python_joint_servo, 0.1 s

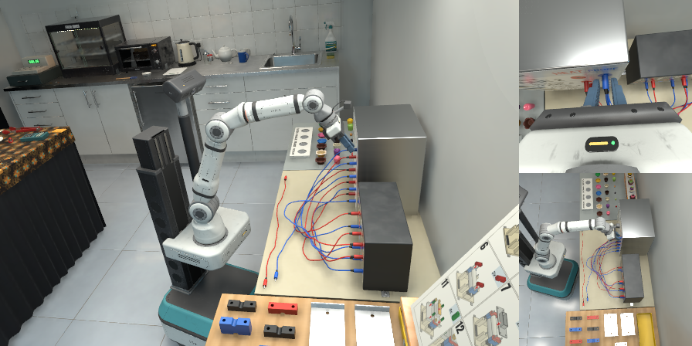R joints -15 15 67 1 63 -2, 665 171 281, 55 17 -82, 30 -95 0, 21. Torso joints 226. Base. Camera 998 -1059 909, -45 75 -49, 88 46 -11
arm.servo_j([-0.267, 0.259, 1.166, 0.025, 1.103, -0.043])
arm.gripper.move(0.021)
torso.move(0.226)
base.move(0.000, 0.000, 0.000)

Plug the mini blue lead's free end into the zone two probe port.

arm.servo_j([-0.264, 0.227, 1.175, 0.015, 1.127, -0.026])
